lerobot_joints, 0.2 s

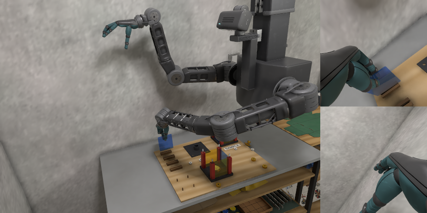R joints 88 13 -9 81 10 -94 8, 666 -286 709, 59 -6 -80, 80 -7 59, 96, tips 15 -12 123, 21 106 124, 4 106 125, -13 107 122. L joints 75 -8 -91 59 97 -51 -36, 481 -241 123, 1 0 -100, 9 100 0, 0, tips 15 -40 124, 24 -53 125, 7 -53 125, -10 -41 57. Torso joints 358. Base. Camera 808 879 830, -25 -88 -39, -94 31 -10
{"right_j1.pos": 88.0, "right_j2.pos": 13.3, "right_j3.pos": -9.4, "right_j4.pos": 80.9, "right_j5.pos": 10.4, "right_j6.pos": -94.1, "right_j7.pos": 7.7, "right_grip.pos": 100, "right_thumb_x.pos": 14.9, "right_thumb_y.pos": -12.0, "right_thumb_z.pos": 123.1, "right_index_x.pos": 21.1, "right_index_y.pos": 105.7, "right_index_z.pos": 124.2, "right_middle_x.pos": 3.9, "right_middle_y.pos": 106.3, "right_middle_z.pos": 125.3, "right_ring_x.pos": -12.6, "right_ring_y.pos": 106.7, "right_ring_z.pos": 121.6, "left_j1.pos": 74.7, "left_j2.pos": -7.9, "left_j3.pos": -91.0, "left_j4.pos": 59.0, "left_j5.pos": 96.8, "left_j6.pos": -51.1, "left_j7.pos": -36.0, "left_grip.pos": 0, "left_thumb_x.pos": 15.2, "left_thumb_y.pos": -39.6, "left_thumb_z.pos": 124.1, "left_index_x.pos": 24.0, "left_index_y.pos": -53.2, "left_index_z.pos": 125.0, "left_middle_x.pos": 6.6, "left_middle_y.pos": -52.6, "left_middle_z.pos": 124.9, "left_ring_x.pos": -9.8, "left_ring_y.pos": -41.4, "left_ring_z.pos": 56.7, "t1.pos": 357.5, "forward.pos": 0.0, "left.pos": 0.0, "turn_left.pos": 0.0}

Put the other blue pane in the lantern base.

{"right_j1.pos": 88.0, "right_j2.pos": 13.3, "right_j3.pos": -9.4, "right_j4.pos": 80.9, "right_j5.pos": 10.4, "right_j6.pos": -94.1, "right_j7.pos": 7.8, "right_grip.pos": 100, "right_thumb_x.pos": 14.9, "right_thumb_y.pos": -12.0, "right_thumb_z.pos": 123.1, "right_index_x.pos": 21.1, "right_index_y.pos": 105.6, "right_index_z.pos": 124.3, "right_middle_x.pos": 3.9, "right_middle_y.pos": 106.3, "right_middle_z.pos": 125.3, "right_ring_x.pos": -12.6, "right_ring_y.pos": 106.7, "right_ring_z.pos": 121.6, "left_j1.pos": 76.8, "left_j2.pos": -5.0, "left_j3.pos": -89.2, "left_j4.pos": 63.5, "left_j5.pos": 99.5, "left_j6.pos": -55.1, "left_j7.pos": -39.5, "left_grip.pos": 0, "left_thumb_x.pos": 16.1, "left_thumb_y.pos": -52.7, "left_thumb_z.pos": 119.4, "left_index_x.pos": 22.3, "left_index_y.pos": -46.7, "left_index_z.pos": 122.3, "left_middle_x.pos": 6.2, "left_middle_y.pos": -47.4, "left_middle_z.pos": 122.9, "left_ring_x.pos": -9.8, "left_ring_y.pos": -41.3, "left_ring_z.pos": 56.8, "t1.pos": 357.5, "forward.pos": -0.2, "left.pos": 0.0, "turn_left.pos": 0.0}
